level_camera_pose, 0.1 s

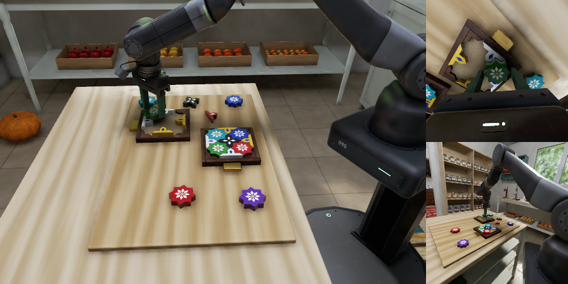R -172 509 841, 0 100 0, -75 0 66, 62. Base. Camera 566, 1 60 80, 100 -1 0
R457627460500600500425500566062 B500500500

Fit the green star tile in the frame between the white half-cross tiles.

R457629460500600500425500566052
